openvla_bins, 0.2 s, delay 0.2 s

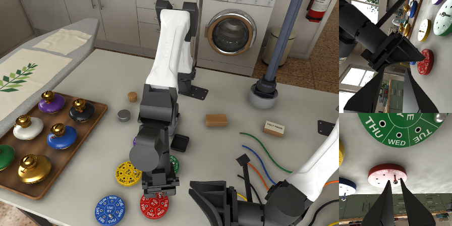R -26 207 594, 5 96 28, 99 -7 8, 18. L 58 176 539, -99 -12 10, -1 69 72, 36. Camera 604, 0 -70 -72

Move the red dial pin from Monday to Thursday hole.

128 128 128 128 128 128 61 128 128 128 128 128 128 124
